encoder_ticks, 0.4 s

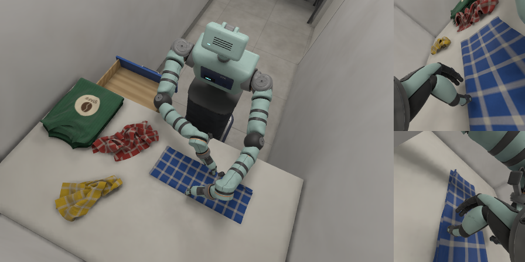R joints 94 12 -53 67 88 -79 28, 577 165 865, 0 0 -100, 46 89 0, 35, tips 13 16 104, 18 63 105, 4 63 105. L joints 88 35 -31 41 111 -95 -24, 717 159 866, 0 0 -100, -38 93 0, 35, tips 13 -15 105, 18 -63 105, 3 -64 105. Torso joints 134. Base. Camera 935 153 1898, -44 -11 -89, -42 90 10
3118,2189,1450,2811,3044,1149,2363,35,13,16,104,18,63,105,4,63,105,3047,2441,1695,2513,3314,962,1781,35,13,-15,105,18,-63,105,3,-64,105,134,0,0,2048

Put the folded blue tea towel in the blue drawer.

3116,2191,1450,2815,3040,1151,2366,35,13,16,104,18,63,105,4,63,105,3050,2439,1695,2504,3312,964,1775,35,13,-15,105,18,-62,105,3,-64,105,134,0,0,2048
